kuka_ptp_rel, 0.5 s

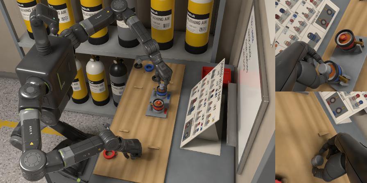R joints 77 65 -87 109 72 -45 12, 480 -243 859, 0 0 -100, 81 59 0, 24, tips 15 19 125, 15 74 126, 6 43 74, -10 40 66, -22 39 59. L joints 114 45 -123 98 92 -35 17, 549 176 932, 0 0 -100, -81 59 0, 13, tips 15 -26 124, 16 -64 125, 7 -44 69, -10 -41 61, -22 -40 55. Torso joints 269. Base. Camera 735 -979 2049, -19 68 -70, 97 23 -5

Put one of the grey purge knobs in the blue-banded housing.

R: PTP_REL {A1 -0.22, A2 0.08, A3 -0.11, A4 -0.23, A5 0.07, A6 0.33, A7 -0.32}
L: PTP_REL {A1 -1.19, A2 0.23, A3 1.02, A4 -0.04, A5 -1.08, A6 -0.30, A7 0.36}
L: GRIP(0.0)
L: SET_ring({ring_x 0.1, ring_y -0.2, ring_z -0.9})
